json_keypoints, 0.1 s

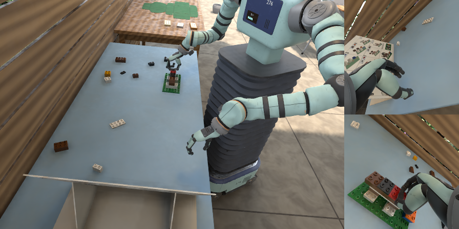R 329 -252 814, 0 20 -98, 84 -53 -11, 0, tips 16 34 87, 17 43 87, 5 37 58. L 509 300 831, 0 0 -100, -99 17 0, 41, tips 12 -12 104, 18 -66 105, 3 -66 106. Base. Camera 885 720 1448, -39 -66 -65, -89 45 9
{"right": {"points": [328.9, -275.1, 931.6, 320.4, -246.3, 815.0, 337.3, -256.8, 812.9], "thumb": [15.6, 33.7, 86.9], "index": [16.9, 43.4, 86.8], "middle": [5.3, 36.6, 58.2]}, "left": {"points": [509.6, 301.0, 950.7, 479.3, 305.7, 830.7, 539.7, 295.3, 830.7], "thumb": [12.3, -12.4, 104.3], "index": [17.8, -66.5, 105.3], "middle": [3.0, -66.1, 105.6]}, "base": [0.0, 0.0, 0.000]}

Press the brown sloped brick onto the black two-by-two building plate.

{"right": {"points": [329.1, -274.5, 925.5, 319.0, -245.3, 809.1, 336.3, -256.1, 806.7], "thumb": [15.5, 36.2, 87.4], "index": [16.4, 43.3, 88.8], "middle": [5.3, 36.5, 57.8]}, "left": {"points": [510.3, 300.8, 950.7, 479.9, 305.5, 830.8, 540.3, 295.1, 830.7], "thumb": [12.2, -12.0, 104.3], "index": [17.3, -66.3, 105.3], "middle": [3.0, -66.0, 105.6]}, "base": [0.0, -0.1, 0.000]}
